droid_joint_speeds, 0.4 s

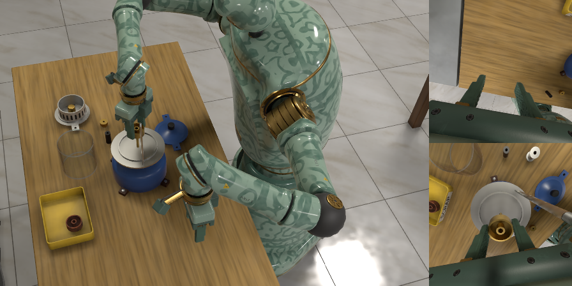R joints 127 3 -99 88 -101 100 -84, 488 53 193, 0 0 -100, -71 -71 0, 42. L joints 155 82 -113 110 161 -143 87, 427 442 270, 0 -1 -100, 2 -100 1, 55. Torso joints 170. Base. Camera 636 1118 1361, -22 -62 -75, -96 28 5

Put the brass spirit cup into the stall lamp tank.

[-0.04, 0.00, -0.02, 0.01, -0.02, -0.04, 0.02, 0.71, -0.01, 0.00, 0.00, -0.01, -0.01, 0.01, -0.01, 0.50, 0.000, 0.000, 0.000, 0.000]
